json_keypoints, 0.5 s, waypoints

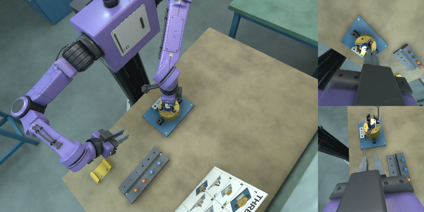R 384 -354 192, 0 71 -71, 100 0 0, 20. L 444 -119 181, 0 0 -100, 53 -85 0, 3. Base. Camera 715 -342 898, -38 22 -90, 74 66 -15
{"right": {"points": [383.7, -438.8, 276.7, 363.8, -353.7, 192.0, 404.0, -353.7, 192.1]}, "left": {"points": [444.2, -119.1, 301.0, 450.2, -129.0, 181.0, 438.0, -109.3, 181.0]}, "base": [0.0, 0.0, 0.000]}

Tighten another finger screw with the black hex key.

{"right": {"points": [383.2, -438.8, 276.7, 363.5, -353.7, 192.0, 403.7, -353.7, 192.2]}, "left": {"points": [443.9, -118.7, 291.0, 449.1, -127.4, 171.0, 438.4, -110.1, 171.0]}, "base": [-0.1, 0.0, 0.000]}
